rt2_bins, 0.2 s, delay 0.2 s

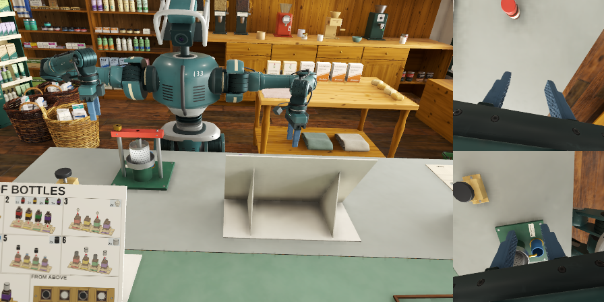R 289 -312 232, 0 0 -100, -100 -5 0, 40. L 285 440 143, 1 -1 -100, -99 -13 -1, 56. Base. Camera 1395 162 688, -88 2 -47, 0 100 3

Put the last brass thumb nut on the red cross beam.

0 128 128 128 128 128 128 163 120 163 118 129 127 132 126 128 128 128
